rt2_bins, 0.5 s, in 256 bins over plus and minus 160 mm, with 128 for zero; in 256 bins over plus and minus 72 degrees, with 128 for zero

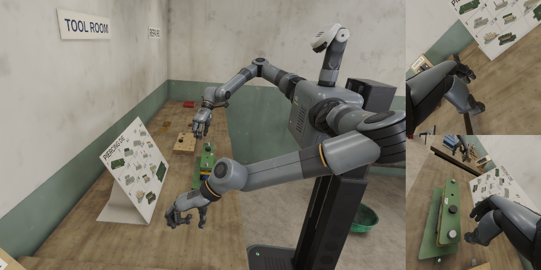R 534 -127 178, 0 3 -100, 46 89 3, 39, tips 16 19 124, 26 74 124, 6 75 125, -13 40 67. L 520 420 113, 0 0 -100, -100 -4 0, 65, tips 17 -6 123, 27 -87 125, 6 -87 125, -13 -40 66. Base. Camera 451 976 633, 7 -92 -38, -99 -10 6

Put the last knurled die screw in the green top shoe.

0 179 53 113 127 128 105 151 128 128 128 128 128 128 128 128 128 128 128 128 128 128 128 128 128 128 82 128 128 128 128 128 128 128 128 128 128 128 128 128 128 128
